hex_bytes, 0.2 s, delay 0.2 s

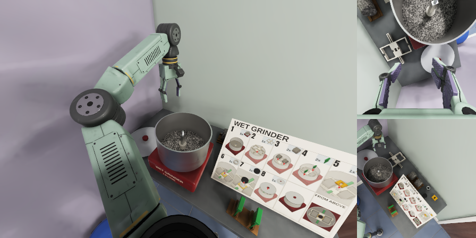R -35 274 535, 1 100 -1, -80 0 -60, 72. Base. Camera 580, 0 62 78, 100 0 0

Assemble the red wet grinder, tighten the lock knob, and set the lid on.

7FF64395380D81174865B800800800
